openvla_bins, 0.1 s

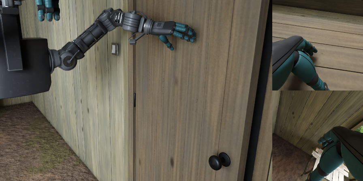R -221 -185 580, 0 96 27, 57 22 -79, 96, tips 15 -12 123, 21 106 124, 4 106 125, -13 107 122. L 185 -193 962, 76 48 43, -56 16 81, 96, tips 15 12 123, 21 -106 124, 4 -106 125, -13 -106 122. Base. Camera 1501, 0 -96 -27

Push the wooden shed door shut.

128 128 128 128 128 128 255 128 128 128 128 128 128 128 128 128 128 128 128 137 127 132 128 124 122 255 128 128 128 128 128 128 128 128 128 128 128 128 128 128 128
